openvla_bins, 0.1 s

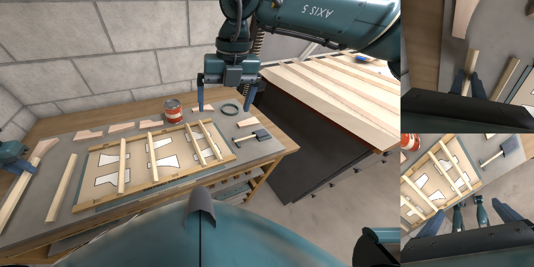R 63 -73 359, 0 69 72, 100 0 0, 110. L -601 129 461, -1 70 72, 94 -24 25, 19. Base. Head 0 46. Camera 484, 0 -69 -72

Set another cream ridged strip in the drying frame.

128 128 128 128 128 128 255 145 120 130 127 127 129 0 128 128 128 128 128
